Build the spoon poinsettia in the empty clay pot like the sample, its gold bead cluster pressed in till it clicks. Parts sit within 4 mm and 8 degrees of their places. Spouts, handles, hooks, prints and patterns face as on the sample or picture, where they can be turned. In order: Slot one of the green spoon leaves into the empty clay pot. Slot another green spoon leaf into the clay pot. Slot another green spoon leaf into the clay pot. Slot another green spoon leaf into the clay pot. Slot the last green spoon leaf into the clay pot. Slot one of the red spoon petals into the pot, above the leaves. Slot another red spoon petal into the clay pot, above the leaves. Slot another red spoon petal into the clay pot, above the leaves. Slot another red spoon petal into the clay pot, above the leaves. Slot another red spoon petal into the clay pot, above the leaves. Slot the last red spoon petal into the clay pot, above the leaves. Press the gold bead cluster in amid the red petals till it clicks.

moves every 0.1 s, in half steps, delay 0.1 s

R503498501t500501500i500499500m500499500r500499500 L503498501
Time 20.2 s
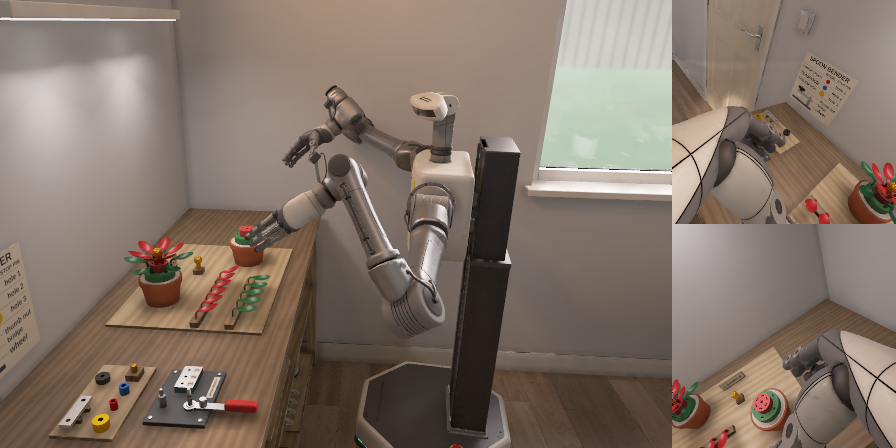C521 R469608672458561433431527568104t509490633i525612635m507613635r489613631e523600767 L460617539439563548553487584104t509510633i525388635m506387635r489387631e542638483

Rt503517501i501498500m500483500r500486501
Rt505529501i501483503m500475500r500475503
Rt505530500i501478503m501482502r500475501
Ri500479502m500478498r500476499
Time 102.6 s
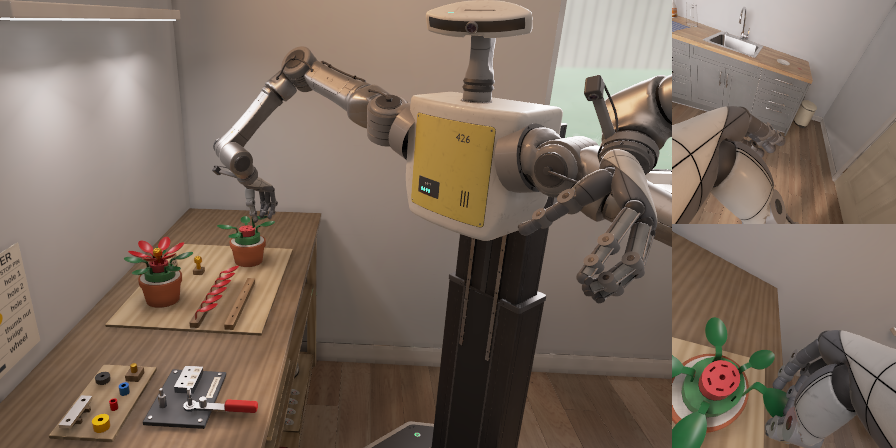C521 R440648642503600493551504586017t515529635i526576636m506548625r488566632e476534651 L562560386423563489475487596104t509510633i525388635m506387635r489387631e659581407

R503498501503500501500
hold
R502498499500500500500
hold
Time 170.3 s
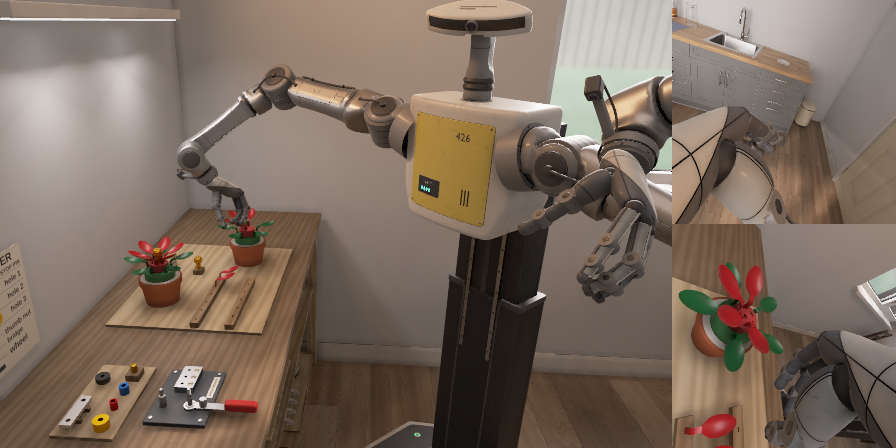C521 R421645617516594469571511570021t514525634i525578635m506548625r489570631e461547640 L562560386423563489475487596104t509510633i525388635m506387635r489387631e659581407

R495524455503460501500
R495528457503460501500e471514460
R497534460503462501500
R497538467503462501500
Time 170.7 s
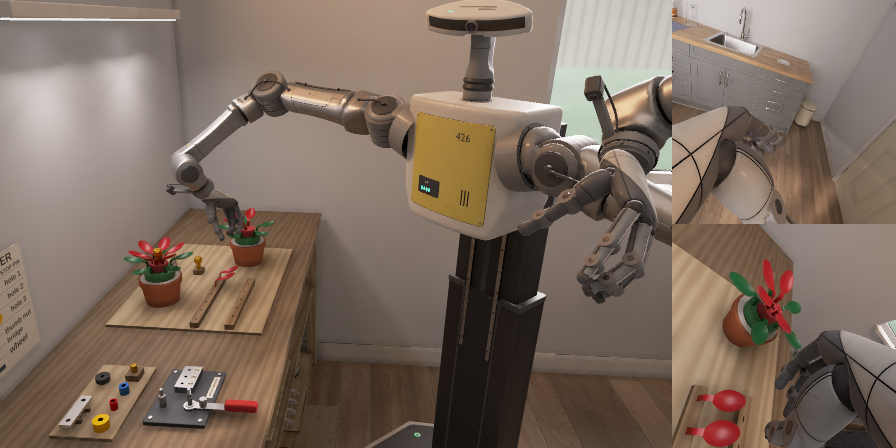C521 R420651607524594477547509588021t514525634i525578635m506548625r489570631e455550633 L562560386423563489475487596104t509510633i525388635m506387635r489387631e659581407

R498542475501462502500
R498546479501462502500
R500548483501462502500
R501548487501462502500
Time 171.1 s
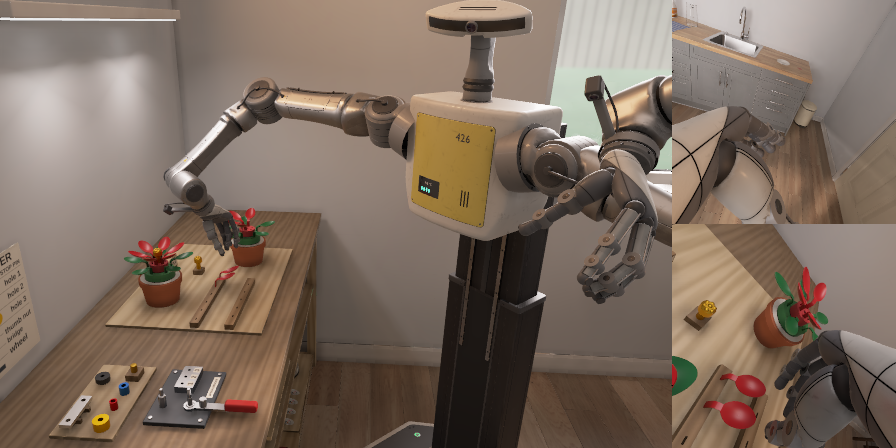C521 R419660602529595486521509597021t514525634i525578635m506548625r489570631e450555626 L562560386423563489475487596104t509510633i525388635m506387635r489387631e659581407

R501546491501466502500
R502542495501472502500
R501536497501482502500
R502530499
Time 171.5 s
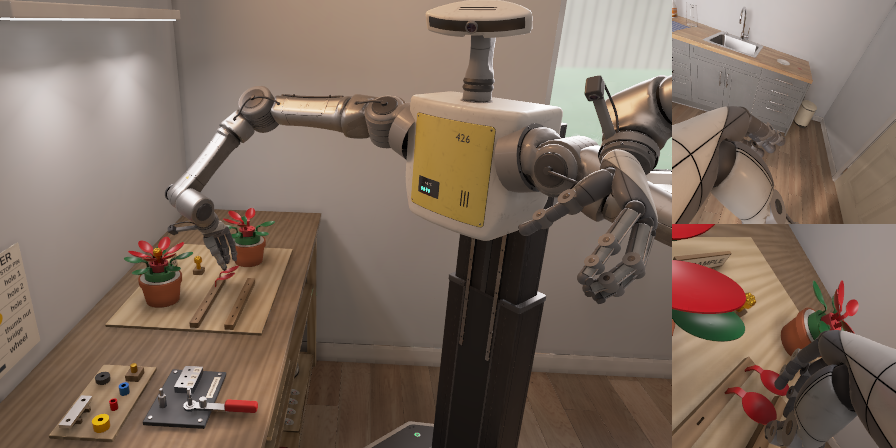C521 R419671599531595494495508600021t514525634i525578635m506548625r489570631e447560621 L562560386423563489475487596104t509510633i525388635m506387635r489387631e659581407

R501516502501498502500
R503504501
hold
hold
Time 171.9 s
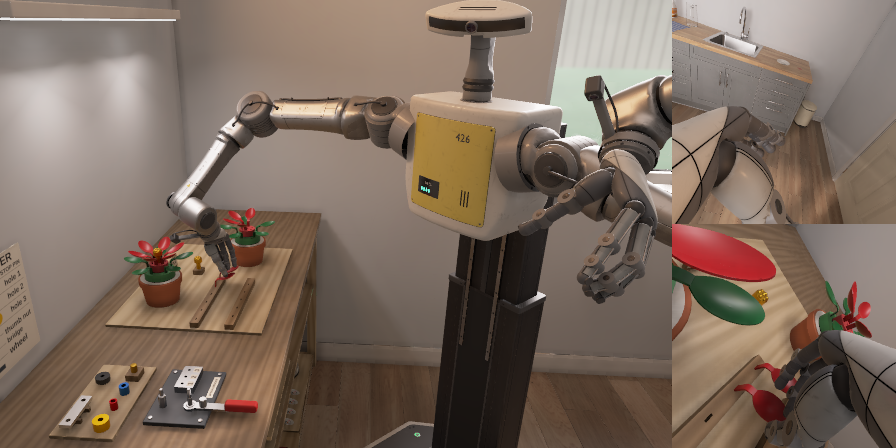C521 R419675599531595495492508599021t514525634i525578635m506548625r489570631e447563620 L562560386423563489475487596104t509510633i525388635m506387635r489387631e659581407

R501506502
R501516502
R501520502
R500516500
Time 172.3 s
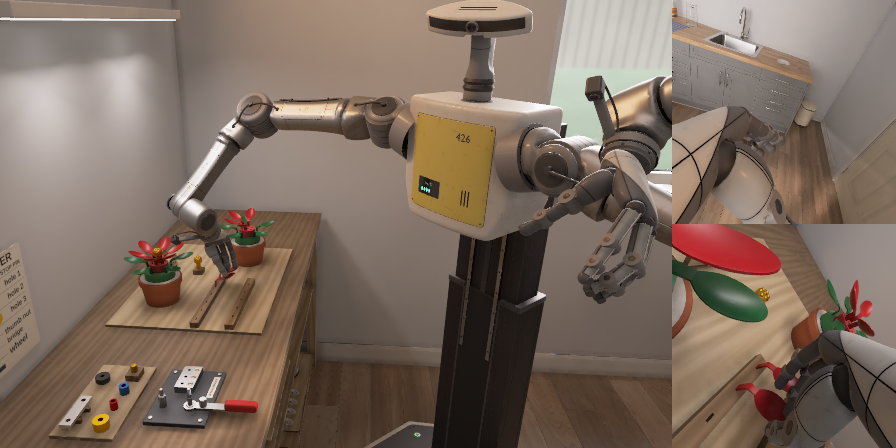C521 R419676599530595495492507599021t514525634i525578635m506548625r489570631e447564619 L562560386423563489475487596104t509510633i525388635m506387635r489387631e659581407

R502514499
R503512501
hold
hold
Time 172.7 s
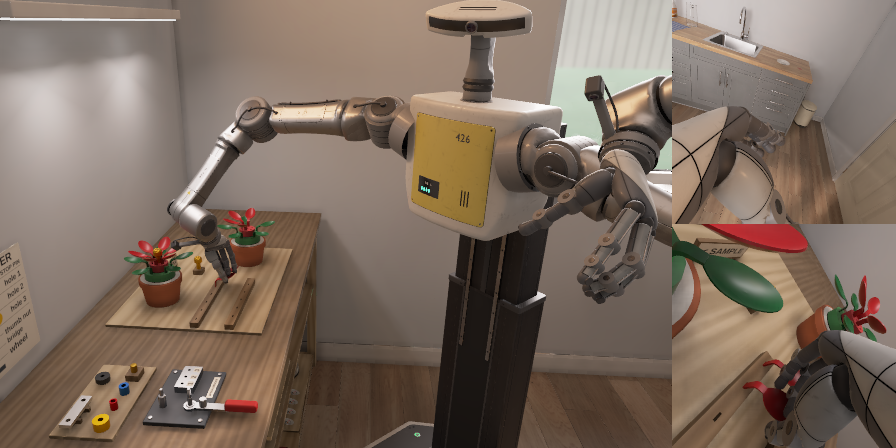C521 R419680599530595495492508599021t514525634i525578635m506548625r489570631e446566618 L562560386423563489475487596104t509510633i525388635m506387635r489387631e659581407

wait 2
Rt500503500i501498500r500498500
Rt500502501
Rt500502501
Rt500503500i500498500r500498500
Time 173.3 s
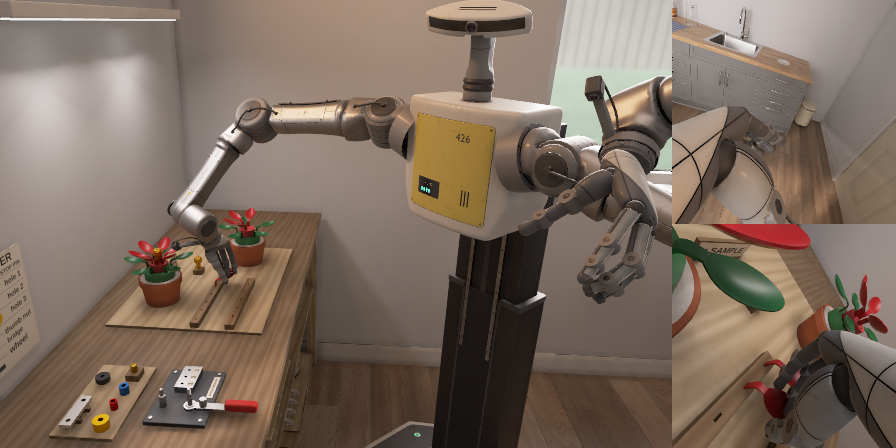C521 R419680599530595495492508599019t515527635i526576635m506548625r489569631e446566618 L562560386423563489475487596104t509510633i525388635m506387635r489387631e659581407

Rt501505500
Rt501506499
Rt501506499i499498500r500498500
Rt501507499r499498500
hold
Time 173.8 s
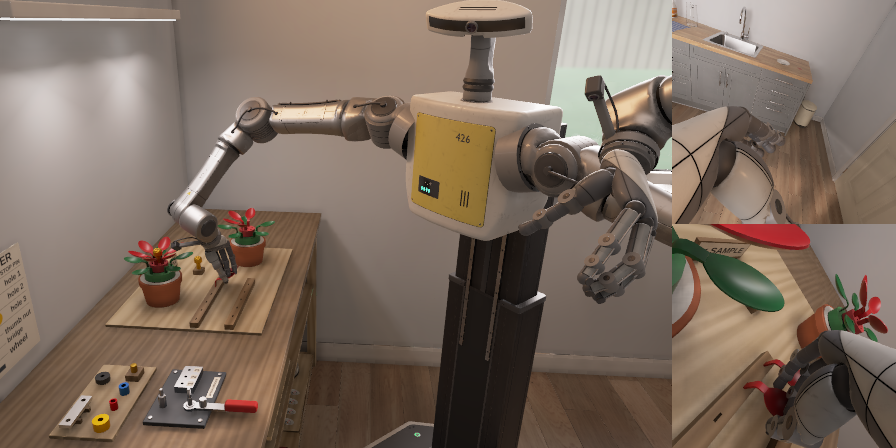C521 R419680599530595495492508599016t515530635i526576636m506548625r489567632e446566618 L562560386423563489475487596104t509510633i525388635m506387635r489387631e659581407

Rt501507499
Rr500499500
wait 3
R501500502
hold
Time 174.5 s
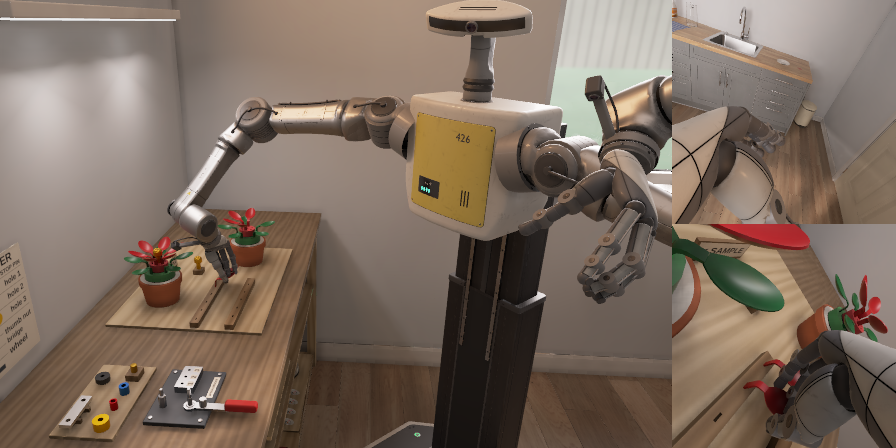C521 R419680599530595495492508599015t515531635i525577636m506548625r488568632e446566618 L562560386423563489475487596104t509510633i525388635m506387635r489387631e659581407

R501500502
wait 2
R501486502
R501474502
R503466501
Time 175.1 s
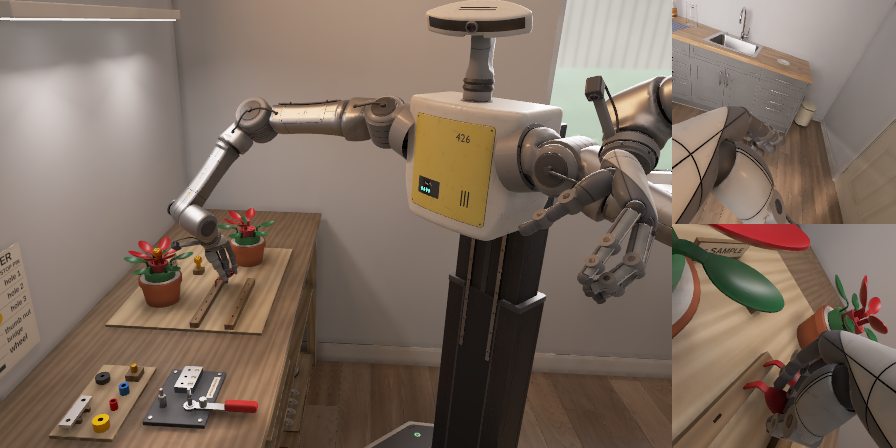C521 R419680600530595495492508599015t515531635i525577636m506548625r488568632e446566618 L562560386423563489475487596104t509510633i525388635m506387635r489387631e659581407

R503462501
R503450501500502500500
R503438503502504499500
R505422511501512497500
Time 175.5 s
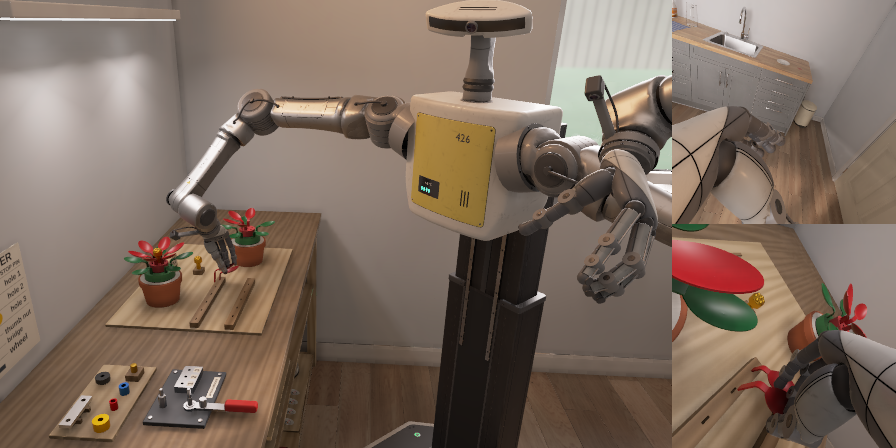C521 R419671600530595495492507599015t515531635i525577636m506548625r488568632e447560621 L562560386423563489475487596104t509510633i525388635m506387635r489387631e659581407

R508408519498518496500e518444529
R512402530498522496500e527444539
R518402544498524496500e538448551
R524410564498526496500e548450558
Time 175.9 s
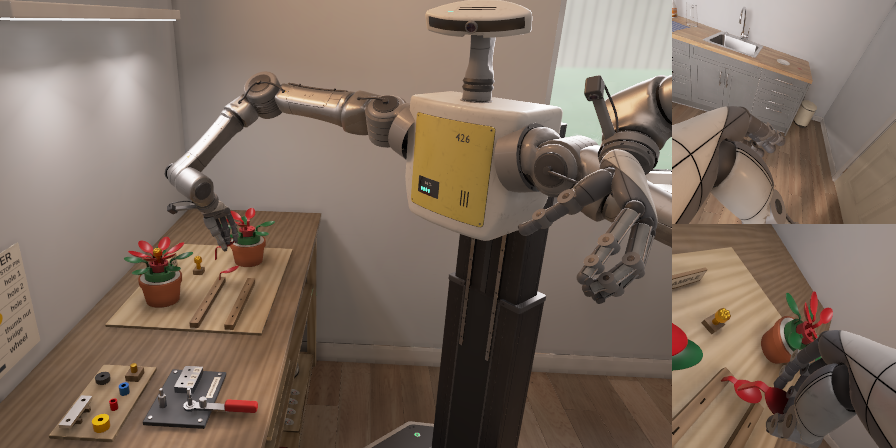C521 R420656602530595492502508600015t515531635i525577636m506548625r488568632e452549628 L562560386423563489475487596104t509510633i525388635m506387635r489387631e659581407

R530424579498526496500
R533444592498524496500
R537462602498524496500
R538478605498524496500
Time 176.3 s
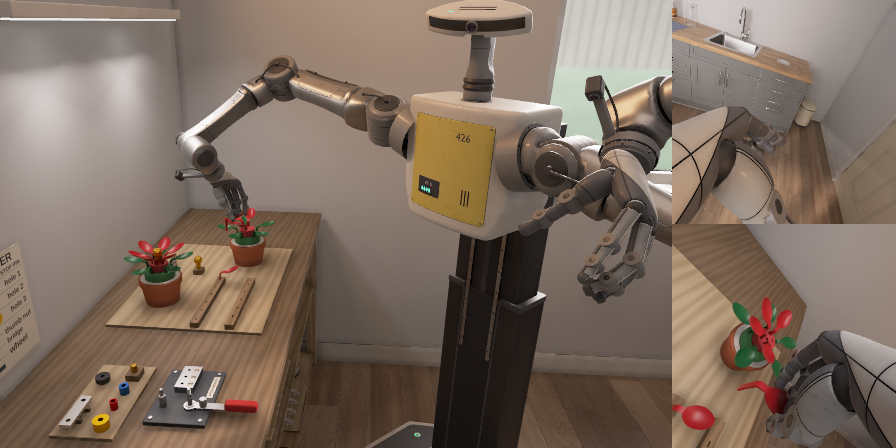C521 R426637619530594485522509597015t515531635i525577636m506548625r488568632e464539642 L562560386423563489475487596104t509510633i525388635m506387635r489387631e659581407

R538492603500524496500
R535500592500520496500
R529506577499516498500
R519512553500510500500
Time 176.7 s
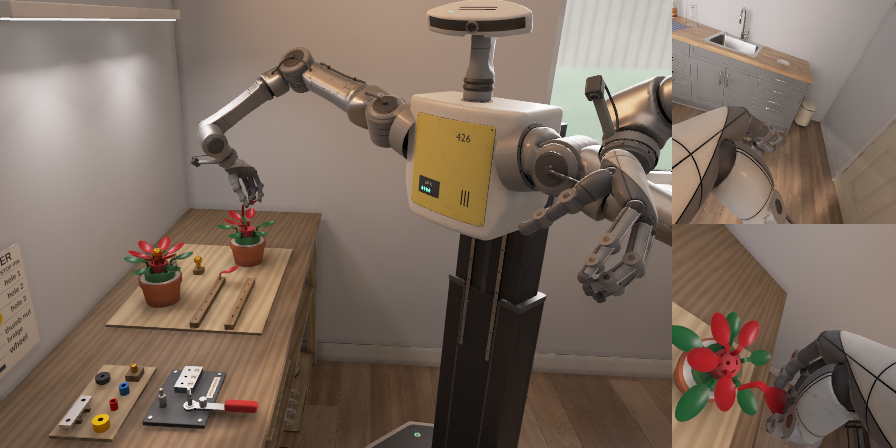C521 R434634640529593479539508592015t515531635i525577636m506548625r488568632e475534650 L562560386423563489475487596104t509510633i525388635m506387635r489387631e659581407

R513514531
R507508512
R503500503500500500500
hold
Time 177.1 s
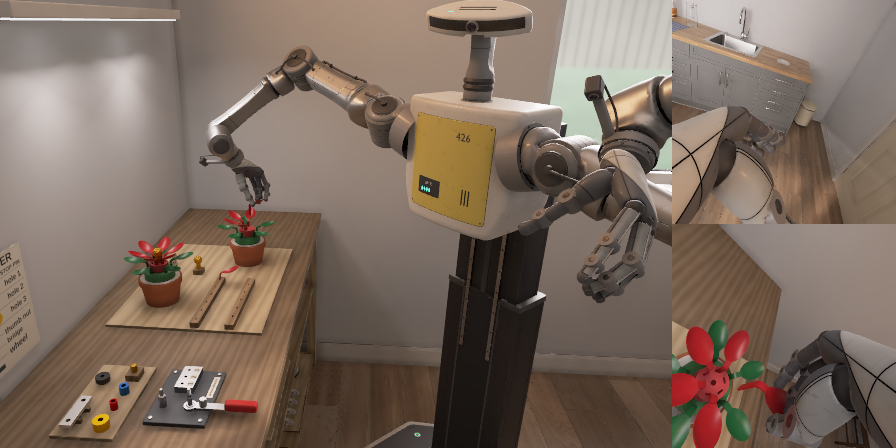C521 R436637647529593477543509590015t515531635i525577636m506548625r488568632e477534652 L562560386423563489475487596104t509510633i525388635m506387635r489387631e659581407

hold
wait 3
R504498498
hold
hold
